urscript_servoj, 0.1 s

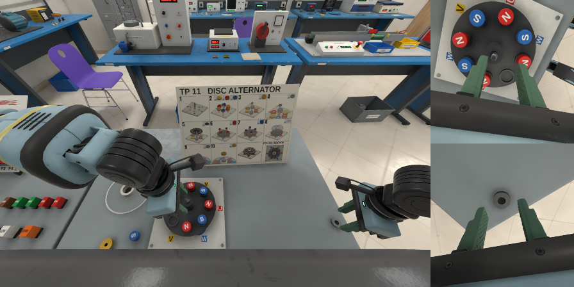R joints 94 92 -90 139 74 -76 -18, 294 -379 48, 0 0 -100, 92 -38 0, 42. L joints 117 38 -95 138 84 -75 18, 320 86 124, 2 -20 -98, -99 -13 1, 39. Torso joints 414. Base. Head 0 50. Camera 187 0 517, 64 0 -77, 0 -100 0
servoj([1.6451, 1.5991, -1.5659, 2.4278, 1.2928, -1.3229, -0.3151]) # right
rq_move(157) # right
servoj([2.0414, 0.6670, -1.6649, 2.4168, 1.4638, -1.3119, 0.3223]) # left
rq_move(164) # left
set_torso([0.414])
set_base([0.000, 0.000, 0.0000])
set_head([-0.0002, 0.8713])

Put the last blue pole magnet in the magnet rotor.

servoj([1.6452, 1.6003, -1.5659, 2.4285, 1.2926, -1.3228, -0.3156]) # right
servoj([1.9977, 0.8592, -1.6806, 2.4366, 1.5060, -1.2594, -0.0878]) # left
